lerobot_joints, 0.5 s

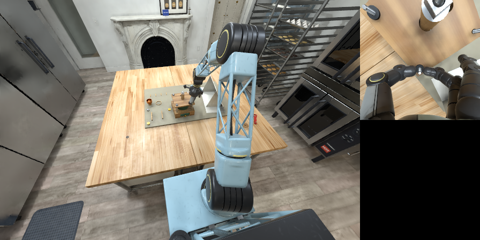R joints 17 40 10 96 -2 40 30, 773 -100 1067, 8 7 -99, 79 -62 2, 14, tips 0 -20 158, 30 100 173, 0 17 160, -30 105 172. Torso joints 645. Base. Camera 15 186 1792, 62 -14 -77, -22 -98 0
{"j1.pos": 17.0, "j2.pos": 39.8, "j3.pos": 9.9, "j4.pos": 96.4, "j5.pos": -2.3, "j6.pos": 40.5, "j7.pos": 30.0, "grip.pos": 9, "thumb_x.pos": 0.0, "thumb_y.pos": -20.4, "thumb_z.pos": 157.8, "index_x.pos": 30.3, "index_y.pos": 99.8, "index_z.pos": 173.4, "middle_x.pos": 0.0, "middle_y.pos": 16.9, "middle_z.pos": 160.1, "ring_x.pos": -30.3, "ring_y.pos": 104.9, "ring_z.pos": 171.9, "t1.pos": 645.2, "forward.pos": 0.0, "left.pos": 0.0, "turn_left.pos": 0.0}

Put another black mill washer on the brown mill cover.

{"j1.pos": 17.0, "j2.pos": 39.8, "j3.pos": 9.9, "j4.pos": 96.4, "j5.pos": -2.3, "j6.pos": 40.5, "j7.pos": 30.0, "grip.pos": 12, "thumb_x.pos": 0.0, "thumb_y.pos": -22.8, "thumb_z.pos": 157.7, "index_x.pos": 30.3, "index_y.pos": 102.8, "index_z.pos": 171.4, "middle_x.pos": 0.0, "middle_y.pos": 19.9, "middle_z.pos": 160.1, "ring_x.pos": -30.3, "ring_y.pos": 106.9, "ring_z.pos": 169.9, "t1.pos": 645.2, "forward.pos": 0.0, "left.pos": 0.0, "turn_left.pos": 0.0}
